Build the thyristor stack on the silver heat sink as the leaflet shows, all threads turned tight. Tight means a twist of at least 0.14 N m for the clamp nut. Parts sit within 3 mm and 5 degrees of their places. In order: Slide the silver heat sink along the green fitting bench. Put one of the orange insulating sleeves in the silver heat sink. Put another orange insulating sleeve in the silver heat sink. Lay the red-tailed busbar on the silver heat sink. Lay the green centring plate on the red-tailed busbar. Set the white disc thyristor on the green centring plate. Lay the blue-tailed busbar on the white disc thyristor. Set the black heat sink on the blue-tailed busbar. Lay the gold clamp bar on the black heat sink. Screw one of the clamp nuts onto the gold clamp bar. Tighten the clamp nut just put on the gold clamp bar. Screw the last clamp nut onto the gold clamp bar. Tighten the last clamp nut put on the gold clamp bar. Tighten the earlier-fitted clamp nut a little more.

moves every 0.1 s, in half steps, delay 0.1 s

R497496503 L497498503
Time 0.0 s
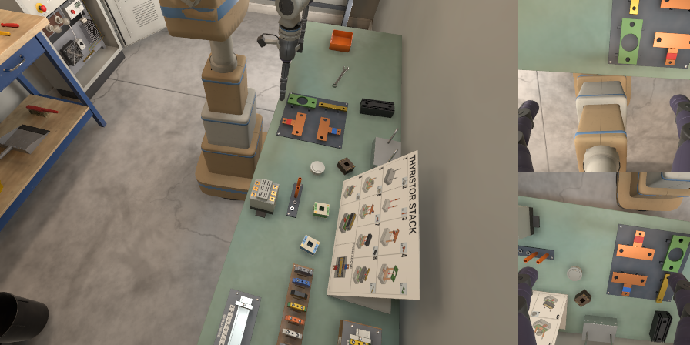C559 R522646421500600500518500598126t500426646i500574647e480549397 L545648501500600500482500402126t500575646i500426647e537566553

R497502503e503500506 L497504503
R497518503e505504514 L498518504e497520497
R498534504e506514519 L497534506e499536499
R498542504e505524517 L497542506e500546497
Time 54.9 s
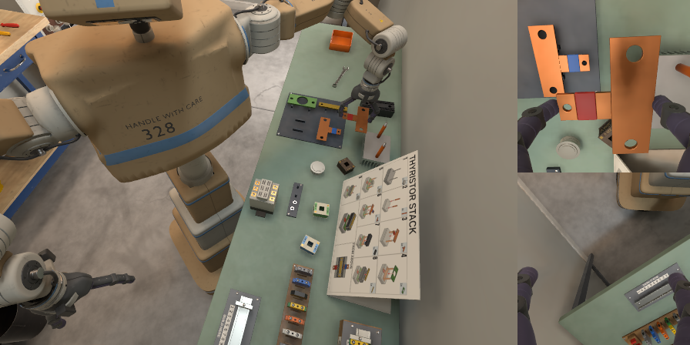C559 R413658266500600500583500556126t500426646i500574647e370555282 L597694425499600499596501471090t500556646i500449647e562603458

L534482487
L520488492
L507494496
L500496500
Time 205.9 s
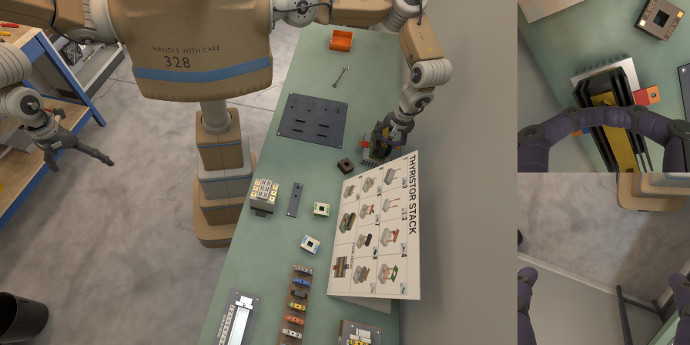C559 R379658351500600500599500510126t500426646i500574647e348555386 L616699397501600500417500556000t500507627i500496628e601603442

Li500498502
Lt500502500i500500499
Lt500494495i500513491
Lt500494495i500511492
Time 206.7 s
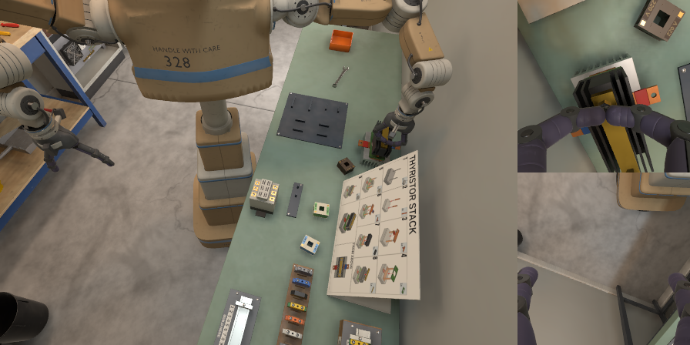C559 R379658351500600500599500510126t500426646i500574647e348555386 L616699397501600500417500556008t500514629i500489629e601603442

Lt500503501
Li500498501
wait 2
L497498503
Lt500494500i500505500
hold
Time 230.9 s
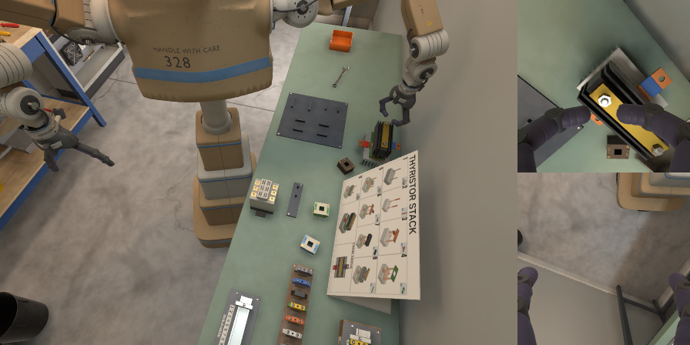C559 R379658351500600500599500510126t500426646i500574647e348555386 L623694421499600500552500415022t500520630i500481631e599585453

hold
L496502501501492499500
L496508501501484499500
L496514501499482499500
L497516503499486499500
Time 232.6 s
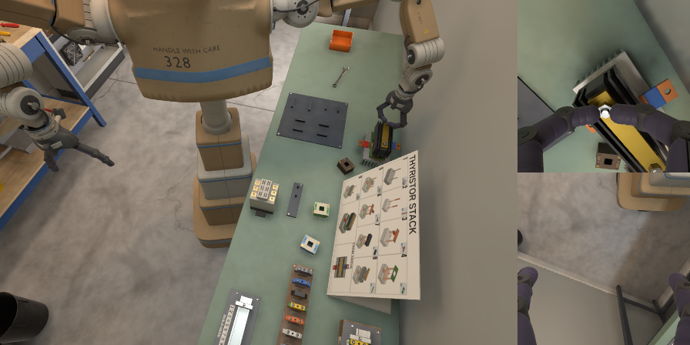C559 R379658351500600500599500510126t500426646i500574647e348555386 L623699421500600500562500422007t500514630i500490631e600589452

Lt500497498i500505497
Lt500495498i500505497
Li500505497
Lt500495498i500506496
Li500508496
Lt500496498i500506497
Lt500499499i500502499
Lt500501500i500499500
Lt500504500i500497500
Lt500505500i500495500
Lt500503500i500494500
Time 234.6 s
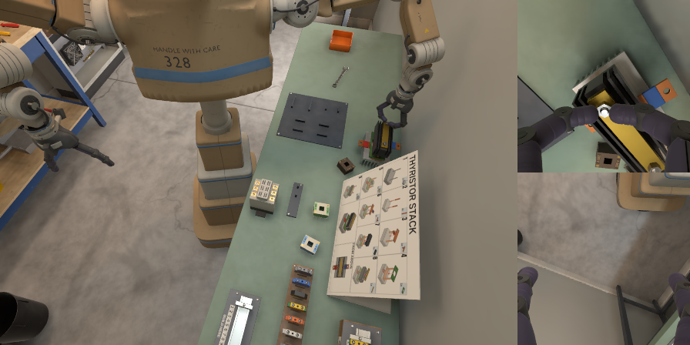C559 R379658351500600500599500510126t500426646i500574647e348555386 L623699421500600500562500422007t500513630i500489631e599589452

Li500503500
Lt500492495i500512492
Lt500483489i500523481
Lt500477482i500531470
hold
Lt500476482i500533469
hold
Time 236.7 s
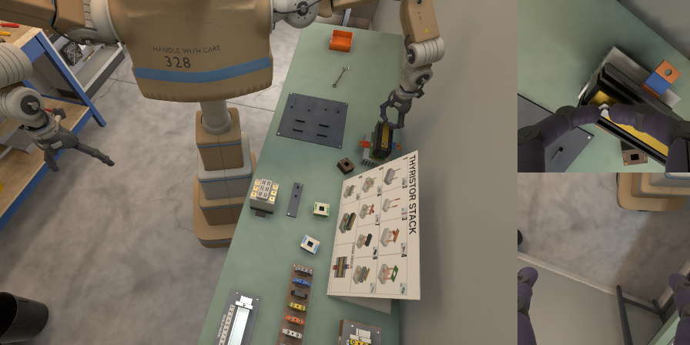C559 R379658351500600500599500510126t500426646i500574647e348555386 L623699421500600500535500406007t500513631i500490632e599588451

L497498503500540500500
L497498503500540500500
L497498503500540500500
L497498503500536500500
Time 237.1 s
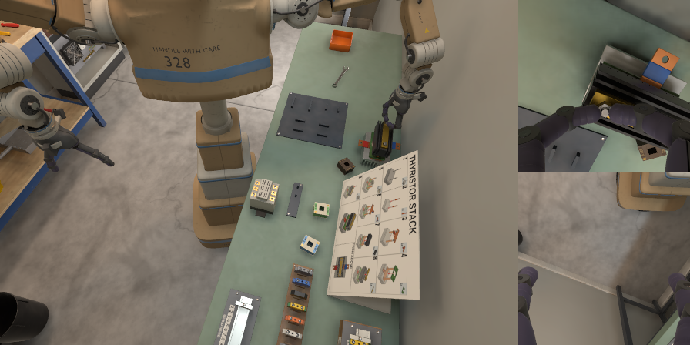C559 R379658351500600500599500510126t500426646i500574647e348555386 L623699421500600500509500400007t500513631i500490632e599587450

L496498504500524500500
hold
hold
L496498504500518500500
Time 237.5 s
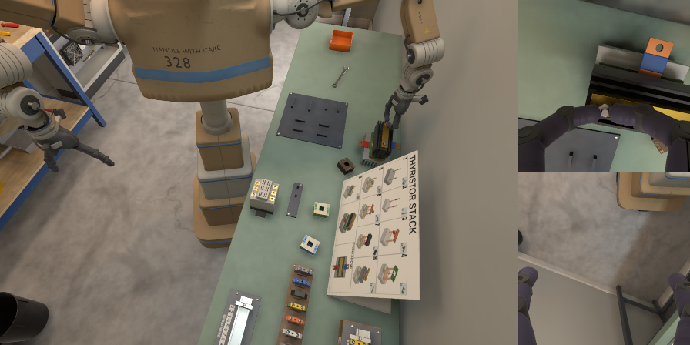C559 R379658351500600500599500510126t500426646i500574647e348555386 L623699421500600500495500400007t500513631i500490632e599587450

L496498504500532500500
L496498504501540499500
L496498504501540499500e501506501
L496498504500540500500
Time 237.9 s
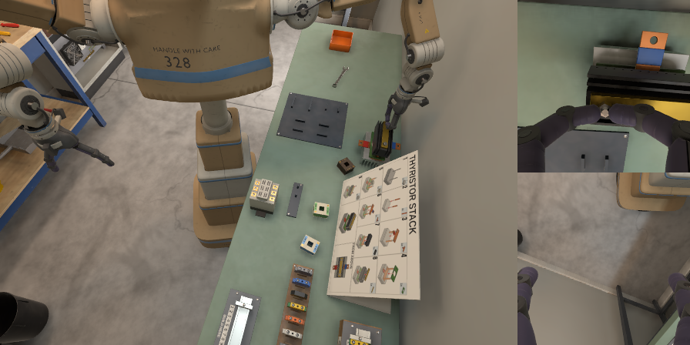C559 R379658351500600500599500510126t500426646i500574647e348555386 L623699421500600500478500402007t500513631i500490632e599587450

L496498504500538500500
L497498503500526500500
hold
hold
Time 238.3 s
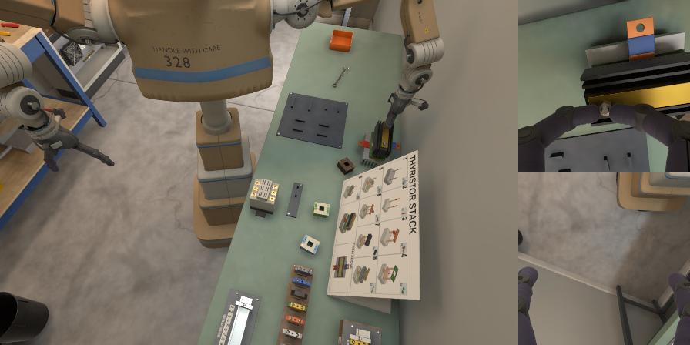C559 R379658351500600500599500510126t500426646i500574647e348555386 L623699421500600500456500410007t500513631i500489632e599587450

hold
Lt500487491i500521486
Lt500499500i500501500
Lt500502500i500498500
Lt500504500i500496500
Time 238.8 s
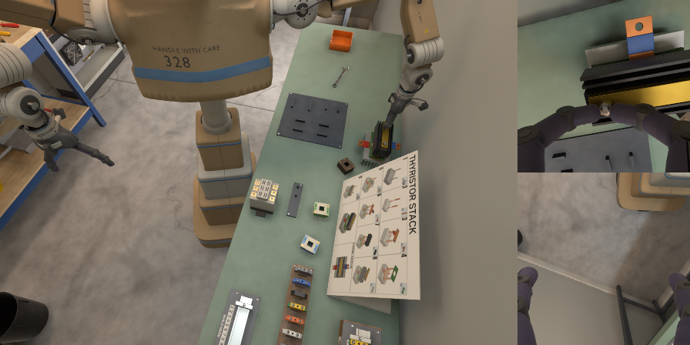C559 R379658351500600500599500510126t500426646i500574647e348555385 L623699421500600500455500410008t500514632i500489632e599587450

Lt500509499i500490499
Lt500505499i500493499
Lt500502499
Lt500499499i500499499
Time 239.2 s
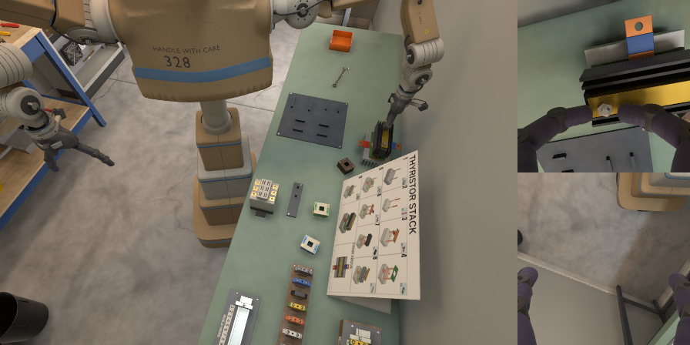C559 R379658351500600500599500510126t500426646i500574647e348555385 L623699421500600500455500411022t500520630i500481631e599587450

Lt500499500
Lt500499500
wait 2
L497496503500488500500
L497496503500476500500
L499496501500470500500
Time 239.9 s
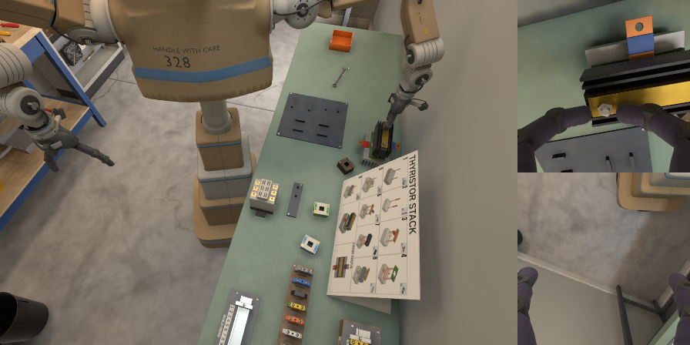C559 R379658351500600500599500510126t500426646i500574647e348555385 L623699421500600500460500408021t500519630i500481631e599587450

L499498501500470500500
L499498501500480500500
hold
hold
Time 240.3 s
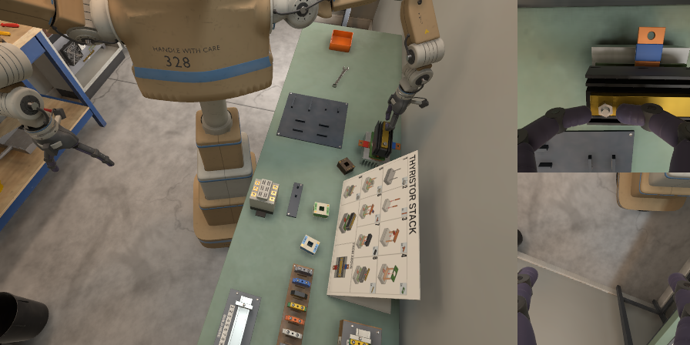C559 R379658351500600500599500510126t500426646i500574647e348555385 L623699421500600501476501403021t500519630i500481631e600588450

Lt500495500i500505500
L497496503
Li500505500
Lt500497500i500505500
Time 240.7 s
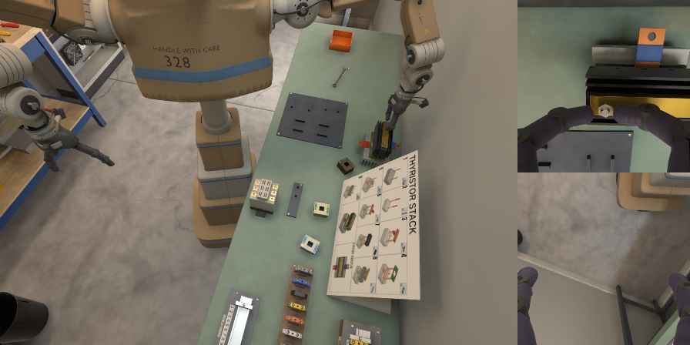C559 R379658351500600500599500510126t500426646i500574647e348555385 L623699421500600501476501403013t500515630i500485631e600587450

Lt500497500i500505500
Lt500501500i500505500
Li500505500
Lt500496497i500506496
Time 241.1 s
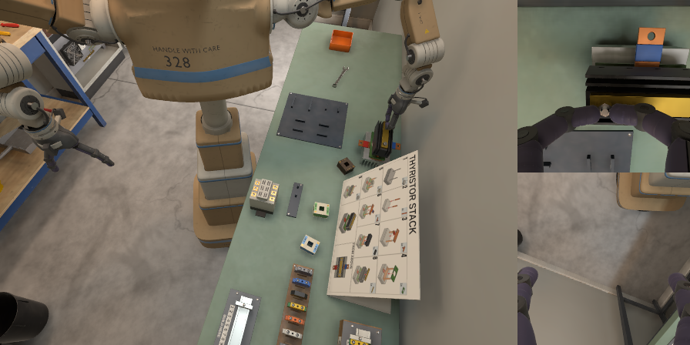C559 R379658351500600500599500510126t500426646i500574647e348555385 L623699421500600501476501403007t500514631i500490631e600587450

Lt500487492i500518487
Lt500479485i500527476
Lt500477482i500531471
Lt500476482i500532470
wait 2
Li500533469
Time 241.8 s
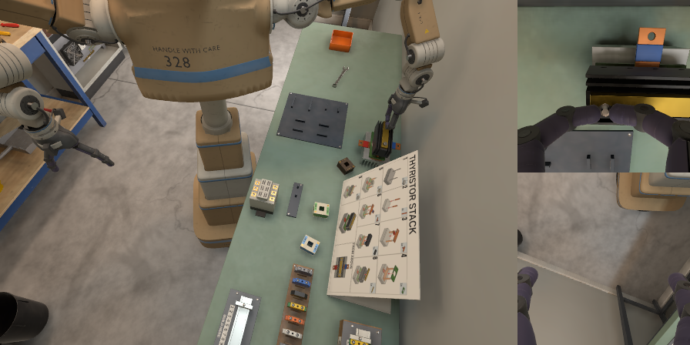C559 R379658351500600500599500510126t500426646i500574647e348555385 L623699421500600500476500403007t500513631i500490632e600587450

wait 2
L497498503500516500500
L499498501500532500500
L499498501500540500500
L499498501500540500500
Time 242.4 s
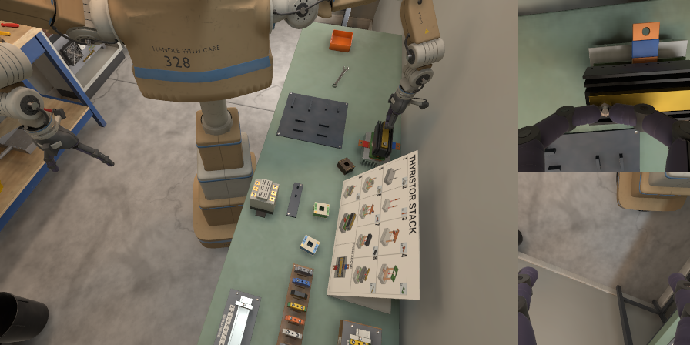C559 R379658351500600500599500510126t500426646i500574647e348555385 L623699421500600500463500407007t500513631i500489632e600587450

L497498503500540500500
L497498503500538500500
L497498503500524500500
hold
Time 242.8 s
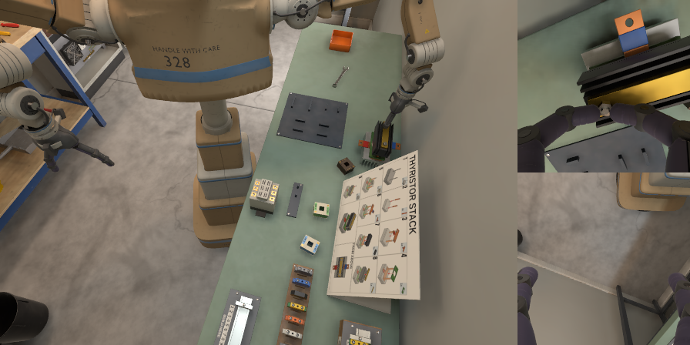C559 R379658351500600500599500510126t500426646i500574647e348555385 L623699421500600500440500420008t500514632i500489632e599586449

L497500503500504500500
Lt500476479
hold
Lt500480485i500528478
Lt500493496i500511494
Lt500501500i500499500
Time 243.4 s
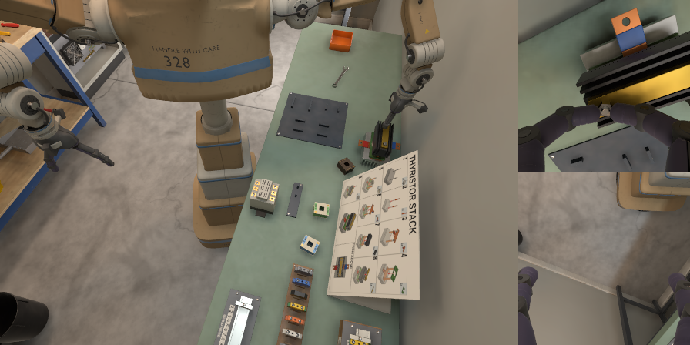C559 R379658351500600500599500510126t500426646i500574647e348555385 L623699421500600500439500421008t500514632i500489632e599586449

Lt500503500i500497500
Lt500505500i500494500
Lt500509499i500490499
Lt500504498i500493499
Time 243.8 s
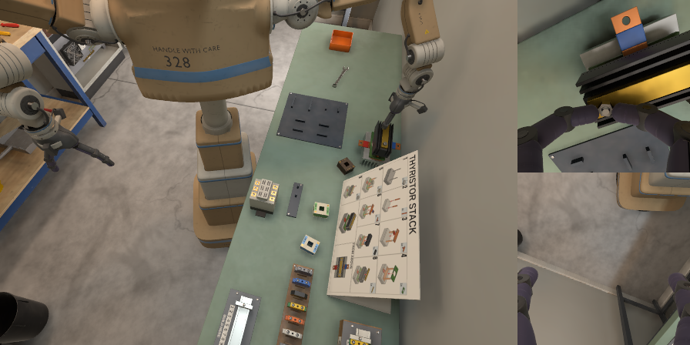C559 R379658351500600500599500510126t500426646i500574647e348555385 L623699421500600501439500421015t500518632i500486632e600587449

Li500496499
Lt500498499
hold
L497494503
L497490503
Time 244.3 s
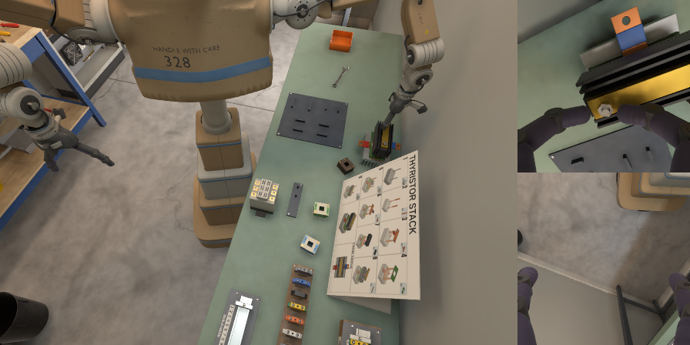C559 R379658351500600500599500510126t500426646i500574647e348555385 L623699421500600501439500421023t500520630i500480631e600587449

L497484503i500501500
L496472501
L493462504
L484452506
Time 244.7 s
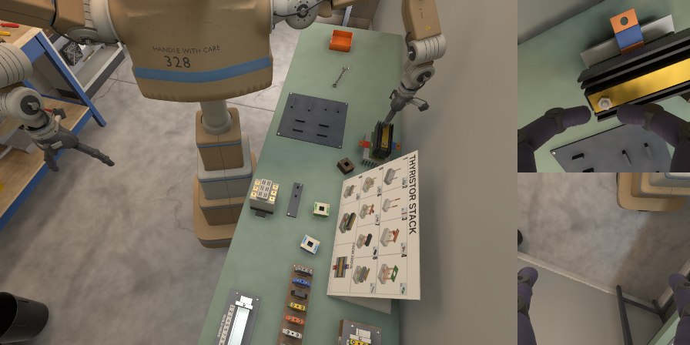C559 R379658351500600500599500510126t500426646i500574647e348555385 L623695421500600500439500421022t500520630i500481631e599584450

L473446509
L463442513
L454444515
L451450515
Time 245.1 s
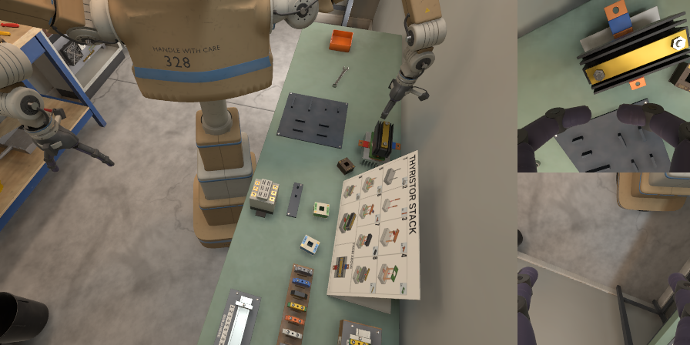C559 R379658351500600500599500510126t500426646i500574647e348555385 L617685423501600500439501421022t500520630i500481631e596575453

L456458514e478466526
L467468511
L478478509
L490488504
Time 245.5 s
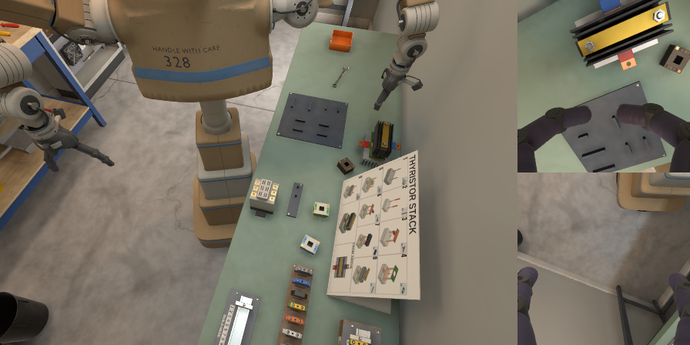C559 R379658351500600500599500510126t500426646i500574647e348555385 L609677425501600500439501421022t500520630i500481631e591567459

hold
L497498503
hold
hold
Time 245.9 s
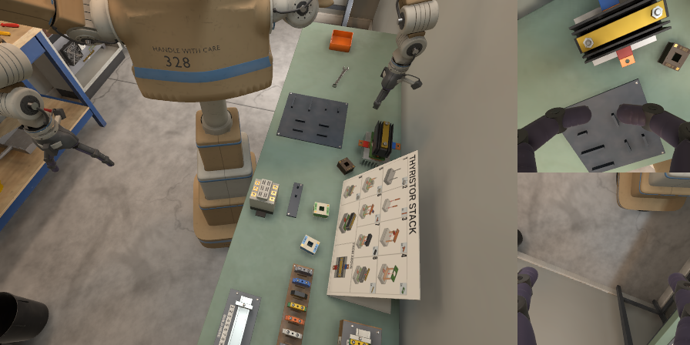C559 R379658351500600500599500510126t500426646i500574647e348555385 L609677425500600500439500421022t500520630i500481631e590566459

hold
hold
hold
hold
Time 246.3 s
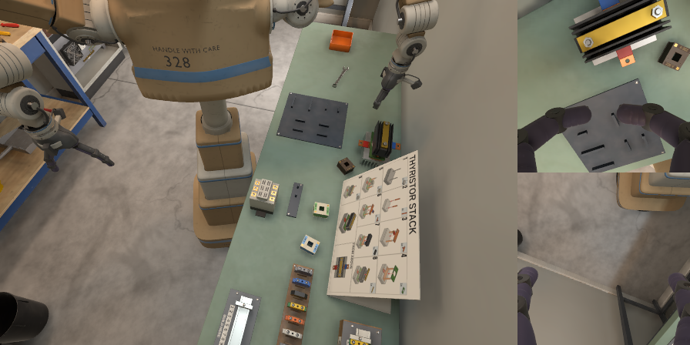C559 R379658351500600500599500510126t500426646i500574647e348555385 L609677425500600500439500421022t500520630i500481631e590566459

done
